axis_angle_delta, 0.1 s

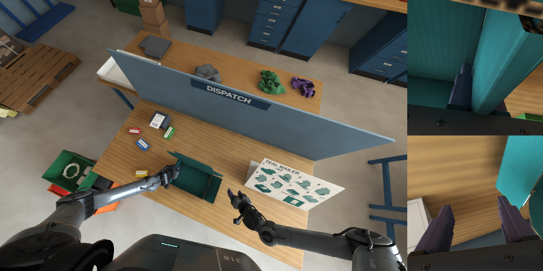R 223 -177 928, 47 25 -84, -1 96 28, 60. L 315 223 824, 42 -10 -90, 23 97 0, 14. Base. Head 10 69. Camera 215 10 1814, 36 6 -93, 18 -98 0

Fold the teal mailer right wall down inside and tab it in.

right position: 0.1 -0.7 -5.1; rotation: 0.65 -0.25 -0.72 4.2
left position: -0.2 -0.1 -0.6; rotation: -0.24 -0.96 0.13 1.6; gripper: 1.1
base: 0.0 0.0 0.0
